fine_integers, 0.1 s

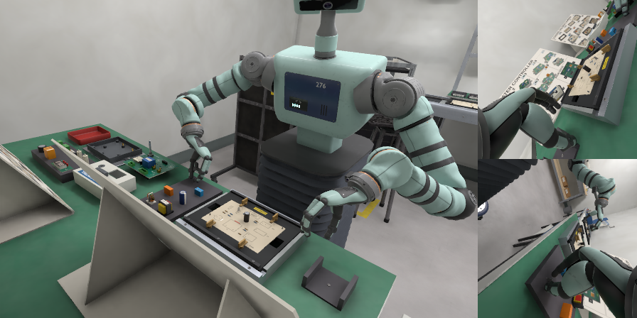R 477 -141 29, 43 0 -90, -1 100 0, 5, tips 13 27 105, 13 52 105, 5 37 63. L 490 245 65, 42 -5 -91, -80 45 -40, 52, tips 13 -7 105, 17 -71 105, 3 -71 105. Camera 972 413 448, -70 -56 -43, -65 76 7
47688,-14063,2858,-127,26998,-6,504,1304,2663,10479,1307,5194,10547,505,3660,6251,49030,24519,6517,-14405,23739,-3835,5179,1252,-704,10494,1746,-7149,10536,318,-7137,10547

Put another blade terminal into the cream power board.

47691,-14019,2509,-121,26988,-11,552,1310,2674,10479,1282,5277,10567,502,3659,6259,49032,24517,6521,-14403,23737,-3840,5188,1261,-670,10494,1744,-7165,10536,320,-7152,10549
